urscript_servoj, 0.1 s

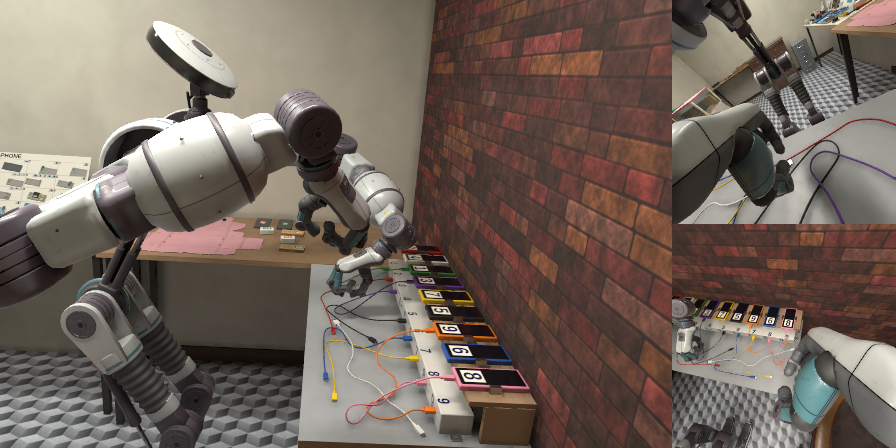R joints 146 100 -94 115 -68 94 -141, 450 -490 418, -35 49 -80, 90 -6 -43, 9, tips 24 37 133, 26 79 135, 8 54 93. L joints 114 28 -111 97 -52 82 68, 542 34 74, -9 -1 -100, 98 16 -9, 4, tips 24 -41 133, 26 -75 136, 9 -54 93. Torso joints 463. Base. Camera 435 -1366 707, 4 96 -28, 100 -2 6
servoj([2.5432, 1.7426, -1.6472, 2.0004, -1.1841, 1.6397, -2.4611]) # right
rq_move(236) # right
set_thumb([0.024, 0.037, 0.133]) # right
set_index([0.026, 0.079, 0.135]) # right
set_middle([0.008, 0.054, 0.093]) # right
servoj([1.9841, 0.4878, -1.9326, 1.6912, -0.9118, 1.4284, 1.1907]) # left
rq_move(247) # left
set_thumb([0.024, -0.041, 0.133]) # left
set_index([0.026, -0.075, 0.136]) # left
set_middle([0.009, -0.054, 0.093]) # left
set_torso([0.463])
set_base([0.000, 0.000, 0.0000])

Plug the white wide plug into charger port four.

set_index([0.026, 0.080, 0.135]) # right
set_middle([0.008, 0.054, 0.092]) # right
servoj([1.9558, 0.4812, -1.9178, 1.7019, -0.8870, 1.2963, 1.3442]) # left
rq_move(248) # left
set_index([0.026, -0.076, 0.136]) # left
set_base([0.000, 0.000, -0.0001])
